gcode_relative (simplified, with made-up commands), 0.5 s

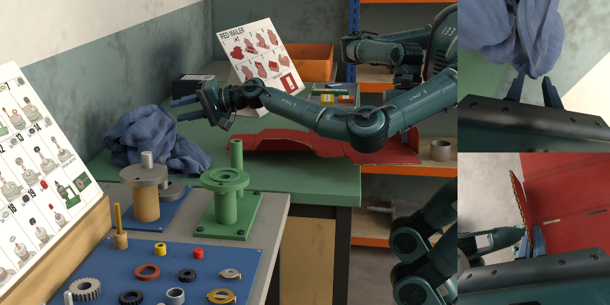R 207 190 64, -6 38 -92, 99 16 0, 3. L 781 243 128, 97 2 -25, 23 33 91, 34. Base. Camera 310 1572 523, 23 -91 -34, -97 -24 -3

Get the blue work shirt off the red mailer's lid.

T1 G91 G1 X0.0 Y0.0 Z0.0 A0.0 B0.0 C0.0 S0.0
T2 G91 G1 X-24.9 Y-1.2 Z6.4 A0.4 B0.3 C0.0 S33.6
